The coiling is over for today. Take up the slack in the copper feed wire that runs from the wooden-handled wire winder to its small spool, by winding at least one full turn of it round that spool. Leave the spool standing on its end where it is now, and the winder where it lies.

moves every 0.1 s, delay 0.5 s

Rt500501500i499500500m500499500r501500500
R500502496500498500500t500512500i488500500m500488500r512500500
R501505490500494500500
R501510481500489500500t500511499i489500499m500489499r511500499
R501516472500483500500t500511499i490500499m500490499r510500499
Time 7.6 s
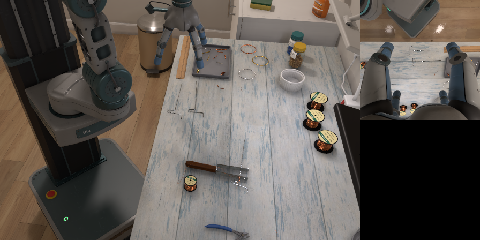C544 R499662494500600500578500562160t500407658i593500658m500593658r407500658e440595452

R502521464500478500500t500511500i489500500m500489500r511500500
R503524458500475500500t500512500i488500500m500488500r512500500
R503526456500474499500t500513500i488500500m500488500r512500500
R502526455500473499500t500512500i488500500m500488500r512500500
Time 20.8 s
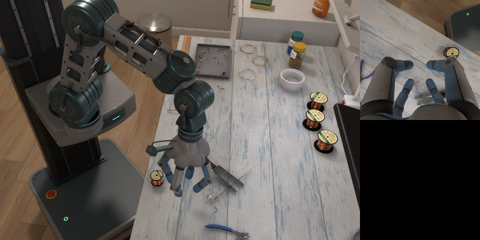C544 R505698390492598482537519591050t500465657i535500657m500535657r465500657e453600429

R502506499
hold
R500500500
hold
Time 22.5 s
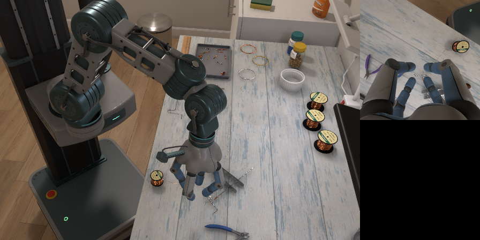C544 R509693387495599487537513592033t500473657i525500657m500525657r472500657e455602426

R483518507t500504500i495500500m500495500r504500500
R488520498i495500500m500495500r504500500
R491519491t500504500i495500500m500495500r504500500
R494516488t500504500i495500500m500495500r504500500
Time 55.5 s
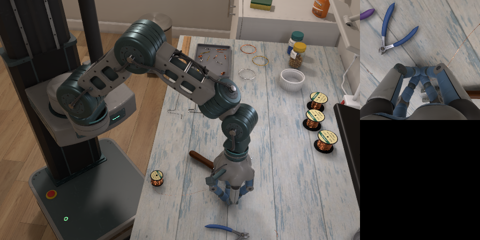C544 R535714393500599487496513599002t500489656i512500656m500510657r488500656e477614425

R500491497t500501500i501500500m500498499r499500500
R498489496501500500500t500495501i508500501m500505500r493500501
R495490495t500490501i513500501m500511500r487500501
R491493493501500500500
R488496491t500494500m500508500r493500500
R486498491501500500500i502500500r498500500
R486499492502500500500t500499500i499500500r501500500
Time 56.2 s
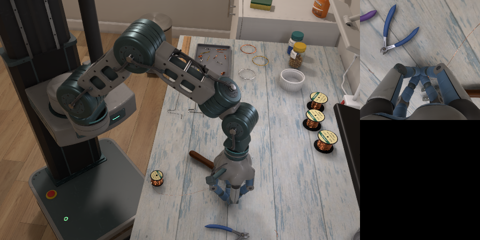C544 R535712392500599487496513599003t500489656i513500656m500510657r487500656e476614425

R487502494502500500500
R489505496502500500500
R492508498i499500500r501500500
R496509500501500500500i499500500
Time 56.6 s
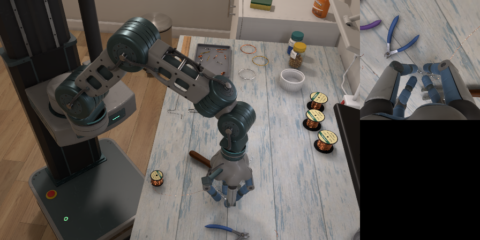C544 R531709389500599488496512599022t500479657i525500657m500520657r476500657e473612423

R499510501r501500500
R501509501i499500500
R502505503i499500500r501500500
R504501506499500500500
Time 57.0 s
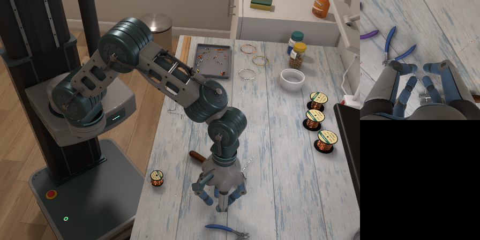C544 R526710386500600491496509600025t500478657i524500657m500522657r476500657e469611421

R506499507498500500500
R507499507497500500500
R508500506497500500500
R509500506497500500500
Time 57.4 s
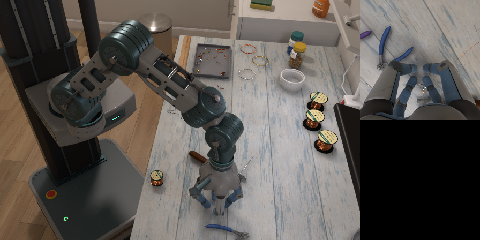C544 R525714386500600492496508600025t500478657i523500657m500522657r477500657e470612420

R510499506
R510500507499500500500
R510500506
R510500505m500500501
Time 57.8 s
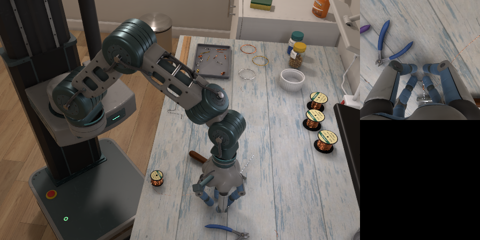C544 R527714389500599489496511599025t500478657i522500657m500522657r478500657e471612422

R508500505
R506500504
R504500502m500501501
hold
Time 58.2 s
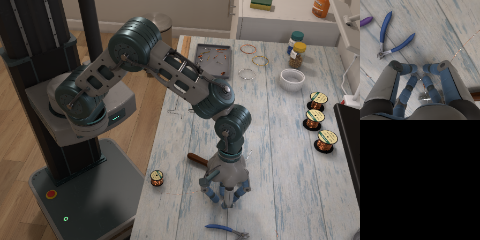C544 R531714392500599486496514599024t500478657i522500657m500522657r478500657e474612424

hold
Rm500502500
R500499500t500494500i506500500m500509500r494500500
R500493500t500482500i518500500m500524500r482500500
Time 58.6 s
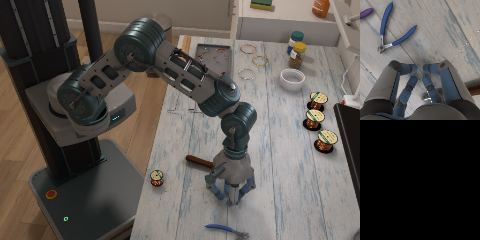C544 R535714394500599486496514599023t500478657i522500657m500521657r478500657e477614426

R500485501500501500500t500473500i529500500m500534499r471500500
R502479504501504499500t500469501i536500500m500541498r464500500
R505478508503508499500t500472500i529500500m500528499r471500500
R508484513504513499500m500515500
R510491517506516499500m500504501
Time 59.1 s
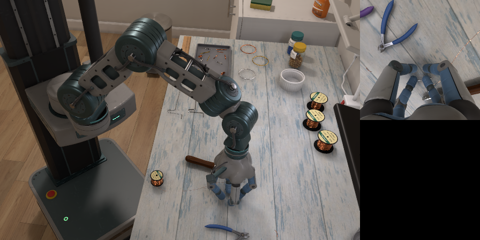C544 R535714394500599486496514599026t500477657i523500657m500522657r477500657e477614426

R511498518507518499500
R510503517506518499500
R509506514505514500500r499500500
R506506511504509500500
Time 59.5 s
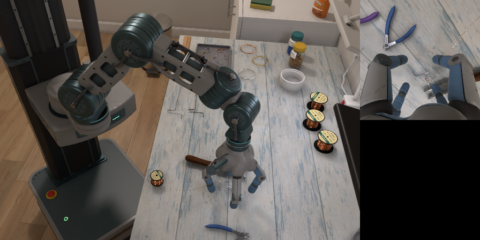C544 R536706396501599488503512599101t500442658i558500658m500563657r442500658e475611427

R503505505502505500500
hold
hold
hold
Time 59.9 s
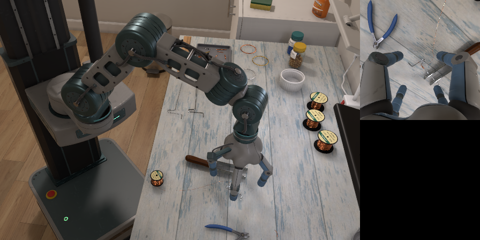C544 R540704403500600496528504596114t500434658i566500658m500567657r434500658e477612428

R495502502501498499500
R491505505500497499500
R490508505500497500500
R491510505500497500500
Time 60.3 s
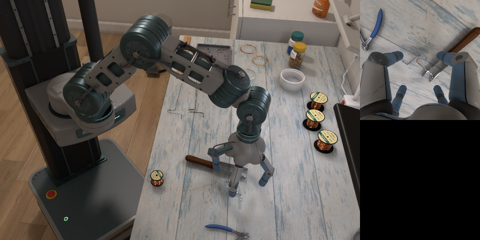C544 R542706406499600499537501593114t500434658i566500658m500567658r434500658e479613428

R495513503
R498513501
R500511500
R500508500
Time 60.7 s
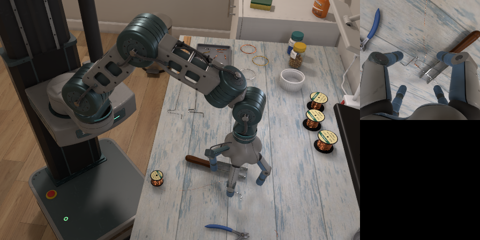C544 R540708408500600500534500594114t500434658i566500658m500567658r434500658e478612428

hold
R500501500
hold
hold
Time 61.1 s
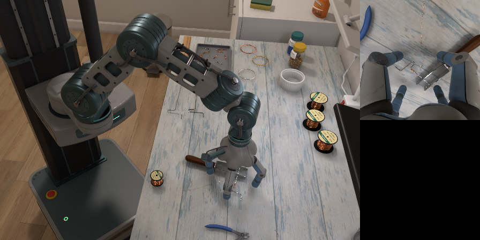C544 R538713409500600500532500595114t500434658i566500658m500567658r434500658e478612428

Rt500507500
Rt500502501
Rt500502501
Rt500502501
Rt500502501
Rt500502501
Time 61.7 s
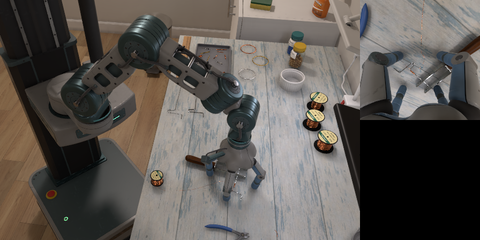C544 R538715409500600500532500595114t500434658i566500658m500567658r434500658e478613428

Rt500502501
Rt500502501
Rt500502501
Rt500502501
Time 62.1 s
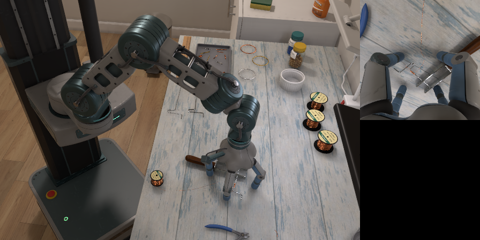C544 R538715409500600500532500595110t500438659i566500658m500567658r434500658e478613428

Rt500502501
Rt500502501
Rt500495500m500496501
Rt500498499m500496500
Rt500504500m500496500
Rt500505500m500496500
Rm500496500
Rm500496500
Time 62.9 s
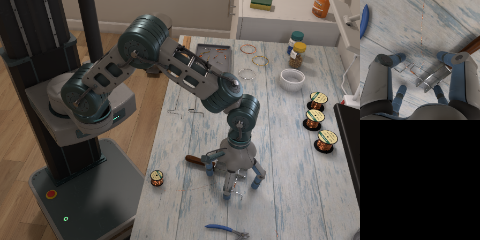C544 R538714409500600499532500595107t500440661i566500658m500567658r434500658e478613428

Rm500496500
Rm500496500
Rm500496500
Rm500496500
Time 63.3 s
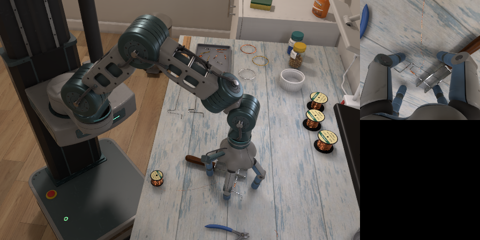C544 R538714409500600499532500595103t500441661i566500658m500563658r434500658e478613428

Rm500496500
Rm500496500
Rm500496500
Rm500496500
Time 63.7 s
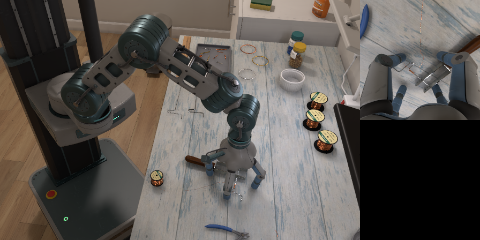C544 R538714409500600499532501595098t500441661i566500658m500559658r434500658e478613428

Rm500496500
Rm500496500
Rm500496500
R500500500m500496500
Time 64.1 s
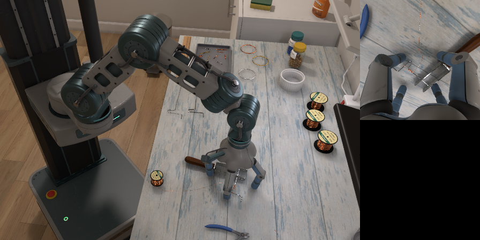C544 R538714409500600499532501595095t500441661i566500658m500556658r434500658e478613428

R500497500
R500495500
Rm500500499
Rt500501499
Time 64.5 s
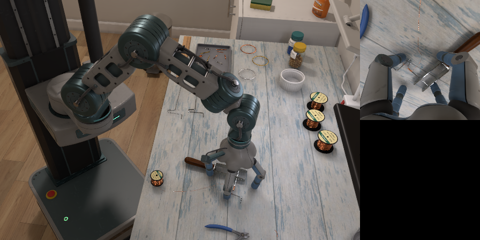C544 R538714409500600499532500595092t500441661i566500658m500552658r434500658e478613428

hold
hold
hold
Rt500495498i496500500m500512500r505500500
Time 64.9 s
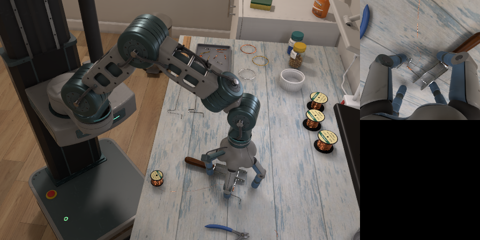C544 R538713409500600500532500595087t500443661i566500658m500549658r434500658e478613428

R500499500
Ri496500500r504500500
Rt500498499
R500500499
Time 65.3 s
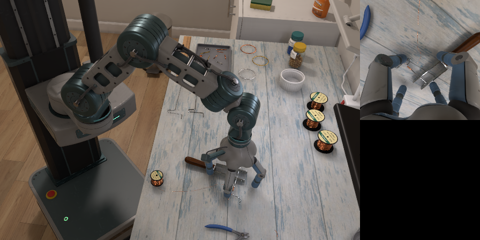C544 R538713409500600500532500595086t500444660i566500658m500550657r434500658e478613428

R499501497
R498501495
R498502494
R499503494
